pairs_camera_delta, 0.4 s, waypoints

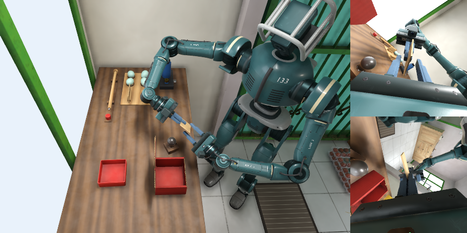R 37 31 1149, 78 62 8, 61 -75 -25, 2. L 64 60 1128, -67 -66 34, 61 -75 -25, 39. Base. Camera 1878, 5 -67 -74

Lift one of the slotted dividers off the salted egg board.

R: position x=+0 y=+0 z=+0 grip=-2 | L: position x=+0 y=+0 z=+0 rotation rx=+0.2 ry=+0.4 rz=-0.3 grip=-39 | base forward=+0 left=+0 turn_left=+0.0
